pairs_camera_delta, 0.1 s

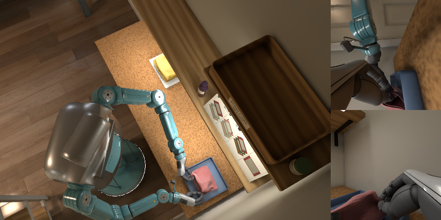R 198 481 1575, 74 -16 65, 63 51 -59, 0, tips 16 42 122, 20 56 125, 4 57 124. L 149 388 1605, 70 56 44, 32 -80 51, 0, tips 12 -40 125, 20 -50 126, 4 -51 126. Base. Camera 1698, -1 -30 -95

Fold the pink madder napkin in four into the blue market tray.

R: position x=-5 y=+4 z=+2 rotation rx=+0.3 ry=-0.9 rz=+0.5 thumb thumb_x=+0 thumb_y=+8 thumb_z=-3 index index_x=+0 index_y=-8 index_z=-3 middle middle_x=+0 middle_y=-2 middle_z=-1 | L: position x=-6 y=+4 z=+3 rotation rx=-0.1 ry=-0.7 rz=+0.2 thumb thumb_x=+4 thumb_y=-20 thumb_z=-8 index index_x=+0 index_y=+13 index_z=-6 middle middle_x=+0 middle_y=+8 middle_z=-4 | base forward=+0 left=+0 turn_left=+0.0
